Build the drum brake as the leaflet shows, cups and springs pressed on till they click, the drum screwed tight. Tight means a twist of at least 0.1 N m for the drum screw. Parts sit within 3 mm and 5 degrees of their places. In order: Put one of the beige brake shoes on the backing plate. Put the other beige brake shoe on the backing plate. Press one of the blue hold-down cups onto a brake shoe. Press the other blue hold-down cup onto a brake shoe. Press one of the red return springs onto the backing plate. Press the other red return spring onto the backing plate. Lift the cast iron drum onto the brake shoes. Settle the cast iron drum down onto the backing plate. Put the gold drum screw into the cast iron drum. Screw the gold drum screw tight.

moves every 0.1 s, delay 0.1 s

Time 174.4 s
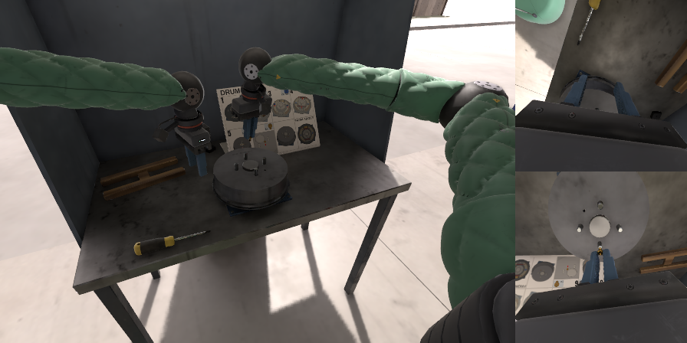C536 R498593419489599511425499434009e623551371 L460601387500600500437500578050e372513301 E471536

R523511483502485500500
R517526488501490500500
R512536492500493500500
R507536495
R502529497e500508500
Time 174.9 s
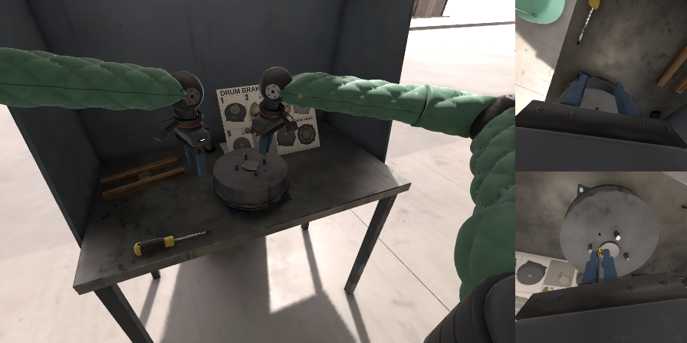C536 R507607413487599511438500421009e633556365 L459602388500600500437500578050e372513301 E471536

R500517498
R500506498
R500501498
hold
hold
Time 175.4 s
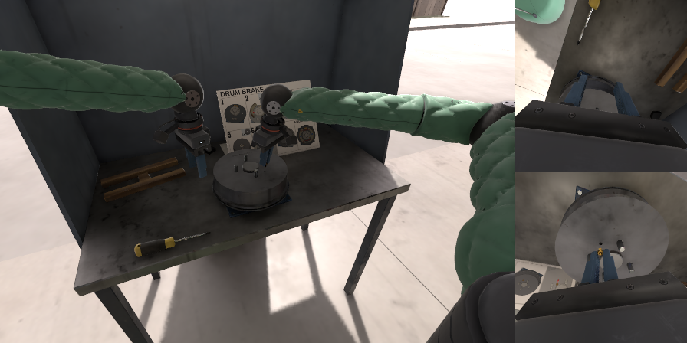C536 R507614413487599511438500421009e633558365 L460603387500600500437500578050e372514301 E471536

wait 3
R499499499
R499500500
R499500500
hold
hold
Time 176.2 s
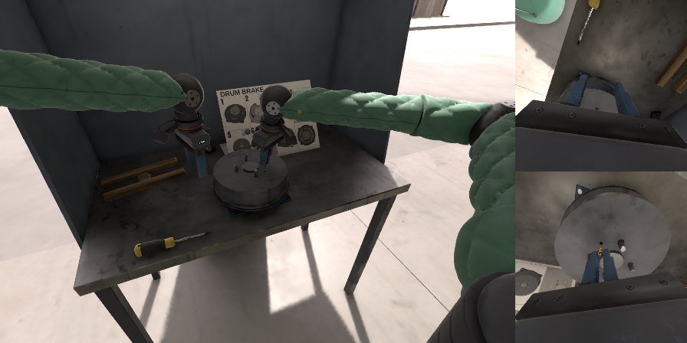C536 R507614414487599511438500421009e633558365 L460603387500600500437500578050e372514301 E471536

hold
R499500497
R499502496500500501500
R500503497
R500503498
R500503499
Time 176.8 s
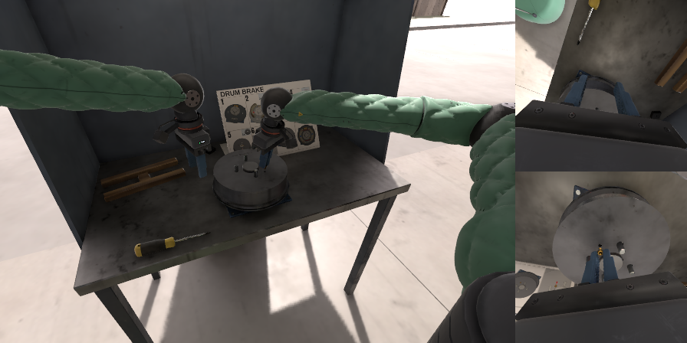C536 R507616413486598511438500421009e633559364 L460603387500600500437500578050e372514301 E471536

R500503499
R500502499
R499502498
R499502498
R499502499
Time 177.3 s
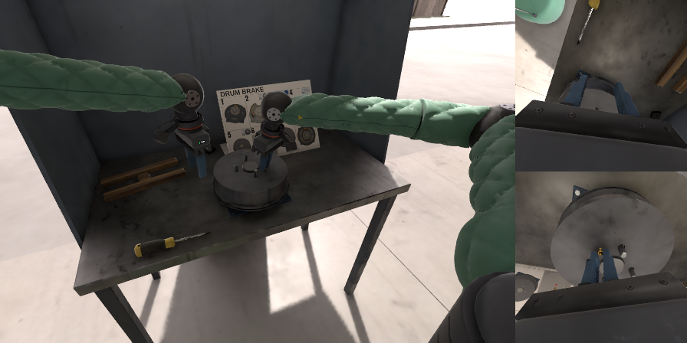C536 R507618413486598511438500421009e633560364 L460603387500600500437500578050e372514301 E471536

R500502499
R500502498
R500502498
R500497499500500500500
R499497498
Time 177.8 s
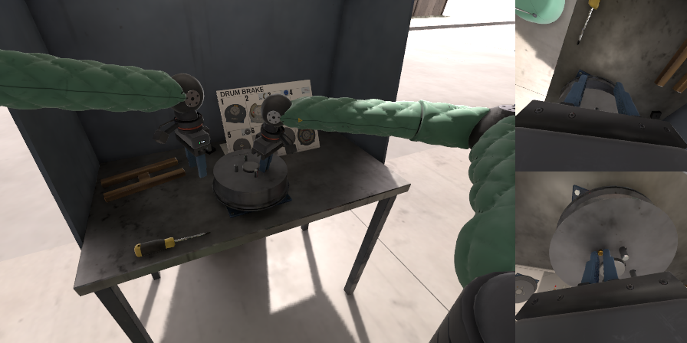C536 R507620413486598511438500421009e633560364 L459603387500600500437500578050e372514301 E471536

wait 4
R500497498500521500500
R500497499500542500500
R501498499500550500500
R501498499500551500500e486501510
R501499499500552500500
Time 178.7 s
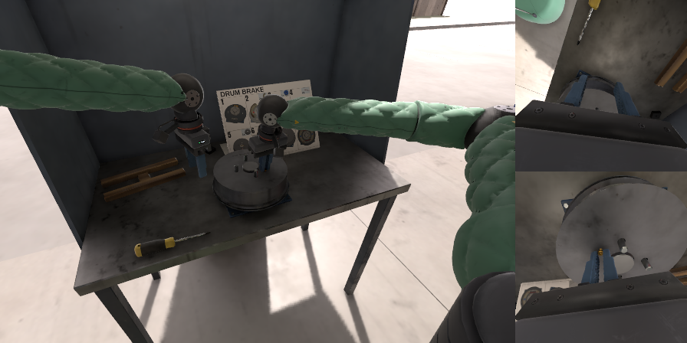C536 R507619413494598517405500468009e630561367 L459603387500600500437500578050e372514301 E471536

R501498498500553499500
R502499498500554500500
R501499497500554500500e483503511
R501498497500555500500
R501497496500556500500
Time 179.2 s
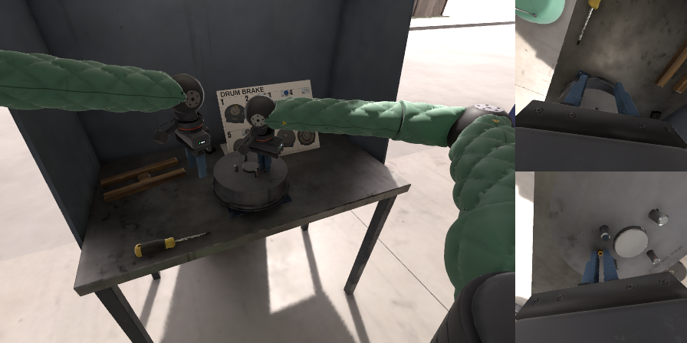C536 R508620413512598514422500563009e623562371 L460603387500600500437500578050e372514301 E471536

R501497496500558500500
R500497496500557500500e485504508
R500497496500558500500e489503506
R499497495501558500500e492505504
R499497496501557499500e496507502
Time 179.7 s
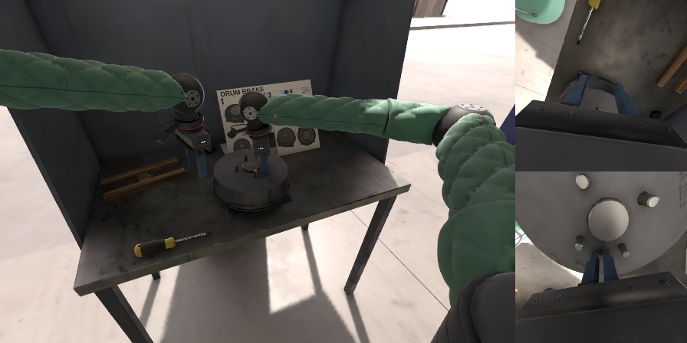C536 R509620412518598496518501598009e619563373 L460603387500600500437500578050e372513300 E471536

R499497496500557500500e497506501
R498497496500558500500e501506499
R498497496500558499500e503504498
R498497497500559499500e505502497
R497497497500559499500
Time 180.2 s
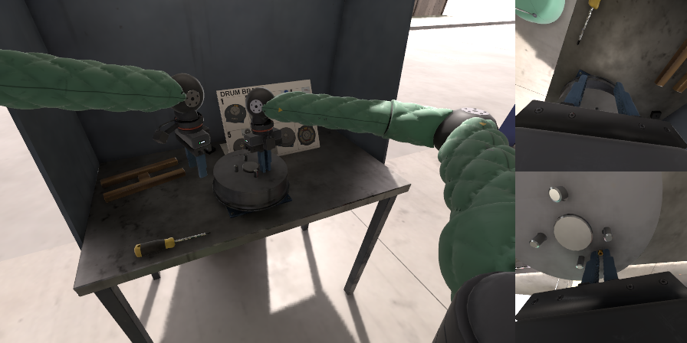C536 R508620411505598483595500530009e622565371 L460603387500600500437500578050e372514300 E471536

R497497498500557500500
R497497498500556500500
R498497498500556500500
R498497499500554500500e509500494
R498497499499552500500
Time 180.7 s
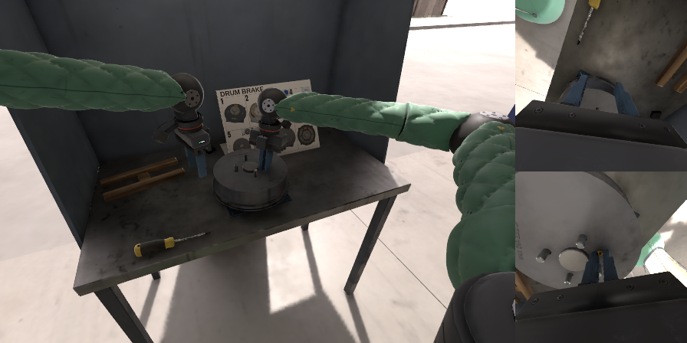C536 R507620411487598487574501432009e630565366 L459603387500600500437500578050e372514300 E471536

R498497499499552500500
R499497499500550500510
R499497499500538500509
R499497498499517500500
hold
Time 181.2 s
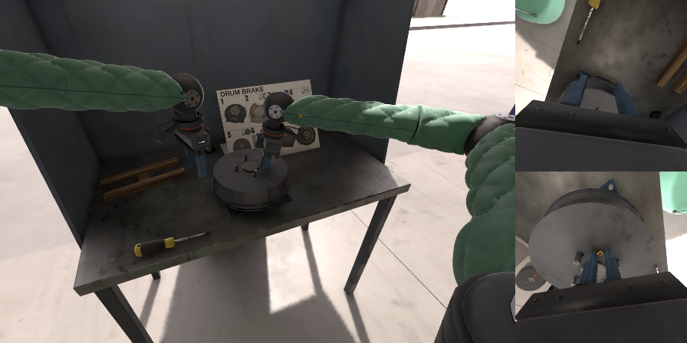C536 R506619412482598500501501400018e633565364 L459603387500600500437500578050e372514301 E471536

hold
R500499499500486500500e495498504
R500499498500466499500
R500498497501453499500
R500498497501448499500
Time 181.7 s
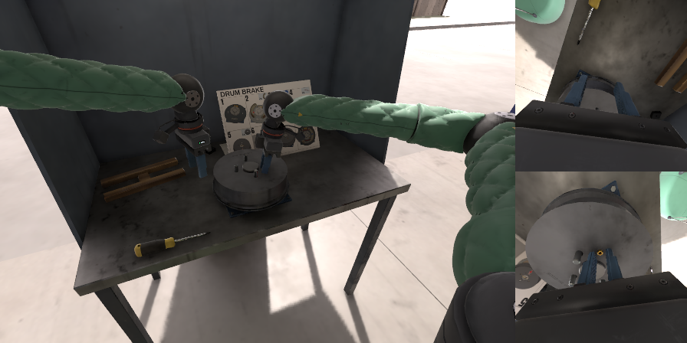C536 R506620412484598494531500405018e631565366 L459603387500600500437500578050e372514301 E471536

R501498497502444498500
R502499498503445498500e483502511
R501499498503445498500
R501499499504445498500
R501499499504444499500e488499508
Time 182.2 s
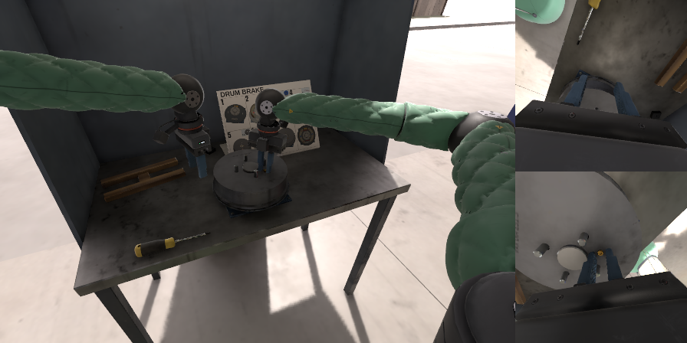C536 R507620411497599488597500477018e625565370 L460603387500600500437500578050e372514301 E471536

R501499500504443501500
R500498500504443502500
R500498500504444502500
R500499499504445502500
R500499499502444503500e500500500
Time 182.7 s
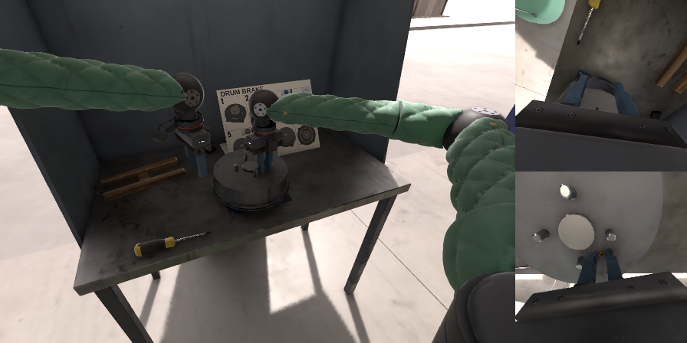C536 R508620412503600497569500573018e625564370 L460603387500600500437500578050e372514301 E471536

R499499499501445503500
R499498499501444503500
R499499499500444502500
R499498499500444501500e497500502
R499498498500445500500
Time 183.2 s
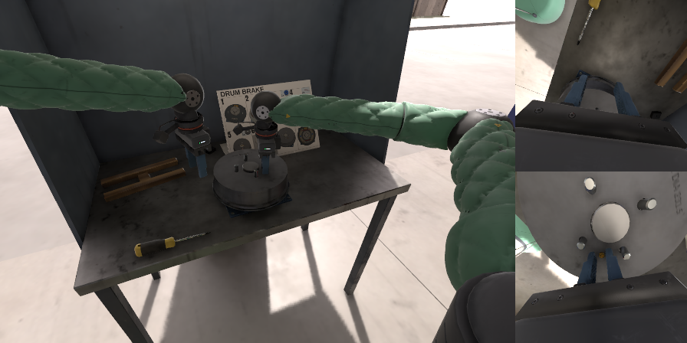C536 R507621412500600500472500596018e626564369 L460603387500600500437500578050e372514301 E471536

R500498498500445500500
R500498499500445500500e495501503
R500498499500445500500
R500498499500444500500
R500498498500444500500e495500503
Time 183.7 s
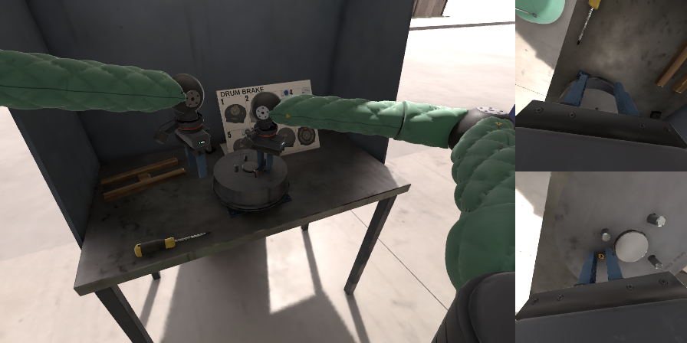C536 R507621412500600500403500526018e626563369 L460603387500600500437500578050e372514301 E471536

R500498499500444500500
R499498499500445500500
R500499498500444500500
R500498498500444500500e495500503
R500498499500455500482
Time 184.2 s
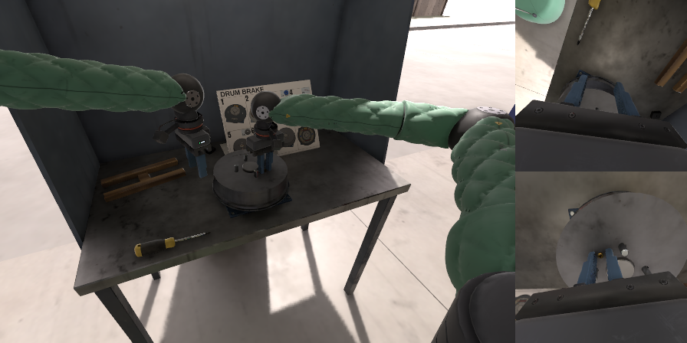C536 R508621412500600500429500429018e626563369 L460603387500600500437500578050e372514301 E471536

R499498499500478500500
R499499498500493500500
hold
hold
hold
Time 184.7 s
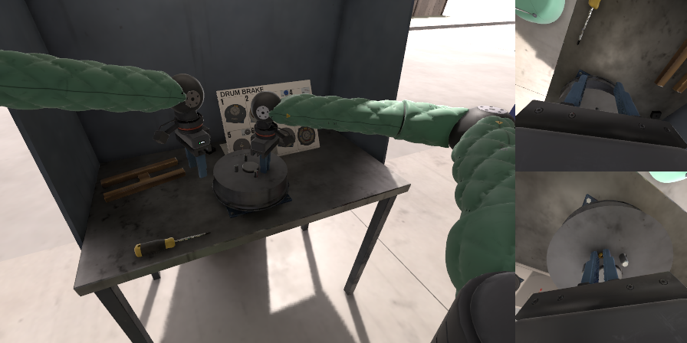C536 R508621412500600500454500411010e626562369 L460603387500600500437500578050e372514301 E471536

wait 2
R499498498500523500500
R499498498500546500500
R499498498500555500500e495502503
R499498498500556500500
R499498498500557500500
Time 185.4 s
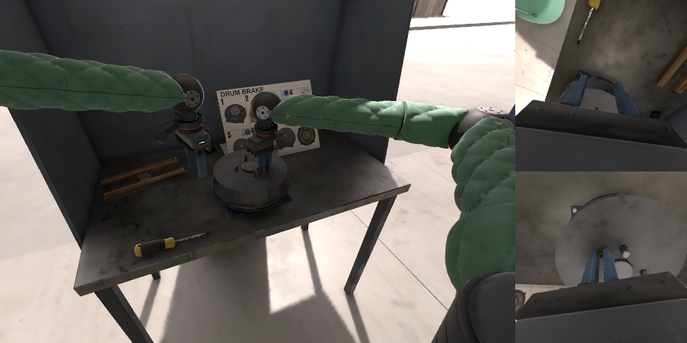C536 R507621412500600500410500456010e626563369 L460603387500600500437500578050e372514301 E471536

R499498498500557500500e495503503
R499498498500556500500
R499498498500556500500
R499498498500556500500
R499498498500556500500e495501503
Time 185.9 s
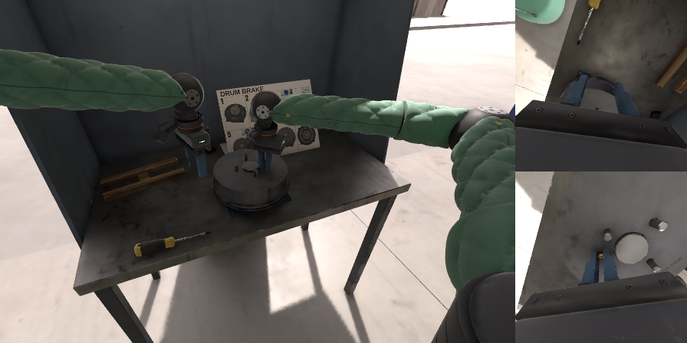C536 R508620412500600500416500555010e626564369 L460603387500600500437500578050e372514301 E471536

R499498498500556500500
R499498498500556500500
R499498498500556500500
R499498498500556500500e495502503
R499498498500557500500
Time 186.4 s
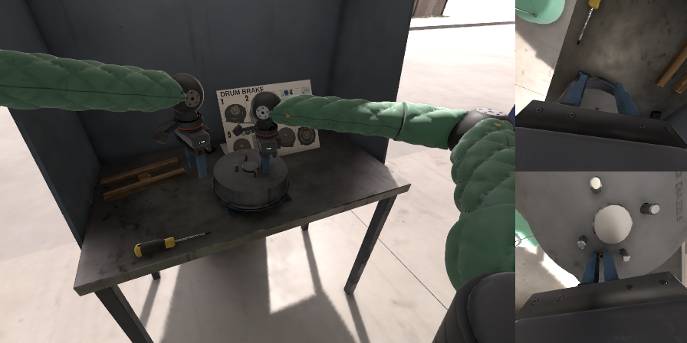C536 R508621412500600500506500600010e626564369 L460603387500600500437500578050e372514301 E471536

R499498498500555500500
R499498498500555500500
R499498497500556500500e495501503
R499498497500556500500
R499498497500555500500
